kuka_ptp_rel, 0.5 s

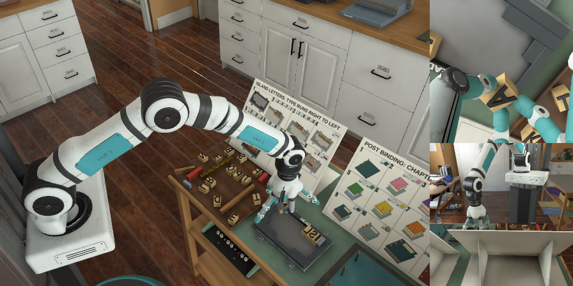R joints 4 54 78 1 48 -93, 696 -46 79, 0 1 -100, 3 100 1, 28, tips 0 -21 147, 106 -35 135, 13 18 147, -13 18 146, -105 -34 136. Torso joints 727. Base. Camera 288 -684 1057, 21 70 -68, 94 -33 -5

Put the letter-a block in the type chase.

PTP_REL {A1 3.57, A2 5.52, A3 -8.99, A4 -0.39, A5 3.58, A6 -23.99}
GRIP(12.5)
